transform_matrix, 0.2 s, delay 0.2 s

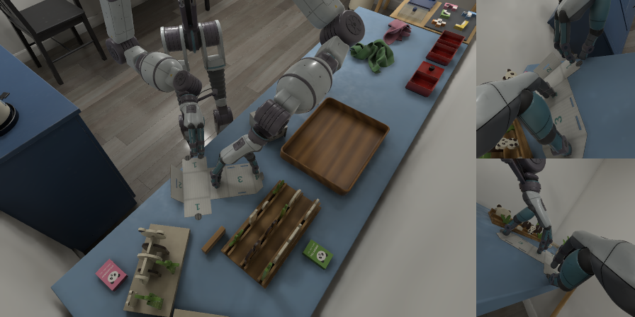R 507 -66 830, 59 -7 -80, 80 -8 60, 13, tips 21 41 153, 30 74 155, 6 75 155. L 638 40 820, 24 -1 -97, -8 100 -3, 118, tips 22 12 151, 29 -122 156, 6 -130 154. Base. Camera 1099 -62 1631, -54 13 -83, 23 97 0
right matrix: 0.109 0.798 0.593 0.507 0.994 -0.085 -0.069 -0.066 -0.005 0.597 -0.802 0.830; gripper: 0.013; thumb: 0.021 0.041 0.153; index: 0.030 0.074 0.155; middle: 0.006 0.075 0.155
left matrix: -0.967 -0.075 0.244 0.638 -0.080 0.997 -0.009 0.040 -0.242 -0.028 -0.970 0.820; gripper: 0.118; thumb: 0.022 0.012 0.151; index: 0.029 -0.122 0.156; middle: 0.006 -0.130 0.154
base: 0.000 0.000 0.000

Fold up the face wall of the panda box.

right matrix: 0.109 0.799 0.592 0.518 0.994 -0.085 -0.068 -0.067 -0.004 0.595 -0.803 0.825; index: 0.030 0.075 0.155
left matrix: -0.968 -0.075 0.241 0.638 -0.077 0.997 0.000 0.043 -0.241 -0.018 -0.970 0.812; gripper: 0.102; thumb: 0.023 0.008 0.152; index: 0.030 -0.111 0.157; middle: 0.006 -0.131 0.154
